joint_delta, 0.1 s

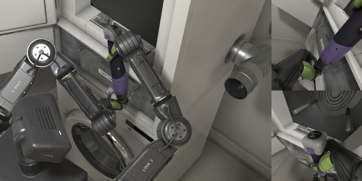R joints 109 14 -69 79 82 -88 81, 518 54 428, -12 45 -89, 99 -5 -15, 31, tips 14 20 124, 21 64 125, 4 69 126, -12 72 121, -27 65 108. L joints 120 -1 -113 112 72 -93 -137, 475 -17 250, 81 -30 -50, -12 -93 36, 12, tips 16 -29 124, 15 -66 125, 7 -46 63, -10 -43 56, -22 -41 51. Torso joints 366. Base. Camera -389 -498 1583, 56 28 -78, 53 -85 8

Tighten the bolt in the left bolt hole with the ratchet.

R504503503517505489514485t501519496i500498500m501484494r500496499 L503500506516506491514488t506467487i505529488m500500500r500500500l500500500 B500500500
